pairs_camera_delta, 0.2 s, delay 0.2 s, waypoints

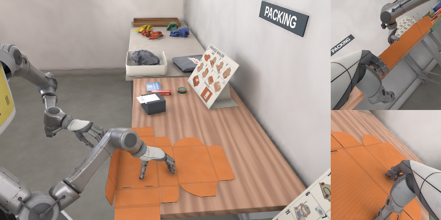R -38 249 1038, 3 86 51, 94 -19 27, 104, tips 9 -11 133, 25 112 135, 7 112 135, -11 113 131. L -324 156 1192, 54 75 37, -81 34 48, 53, tips 13 -16 134, 25 -86 135, 6 -86 136, -11 -86 131. Base. Camera 756, 1 -86 -51

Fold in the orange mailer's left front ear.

R: position x=-1 y=+19 z=+8 rotation rx=+0.4 ry=+0.1 rz=+0.7 grip=-12 thumb thumb_x=+2 thumb_y=+17 thumb_z=+3 index index_x=+0 index_y=+0 index_z=+0 middle middle_x=-1 middle_y=-1 middle_z=+2 ring ring_x=+0 ring_y=+0 ring_z=+0 | L: position x=+3 y=+2 z=+0 rotation rx=-0.1 ry=-0.1 rz=+0.1 grip=+1 thumb thumb_x=+0 thumb_y=+0 thumb_z=+0 index index_x=+0 index_y=+0 index_z=+0 middle middle_x=+0 middle_y=+0 middle_z=+0 ring ring_x=+0 ring_y=+0 ring_z=+0 | base forward=+0 left=+0 turn_left=+0.0
